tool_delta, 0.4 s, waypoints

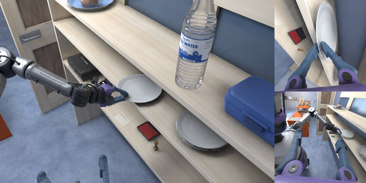R -117 408 233, -45 18 87, 89 17 43, 100. L -51 670 740, 73 46 50, 38 -89 26, 3. Camera 683, 1 66 75, 100 -1 0

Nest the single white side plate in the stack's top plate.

R500500500 L499507498480500500497
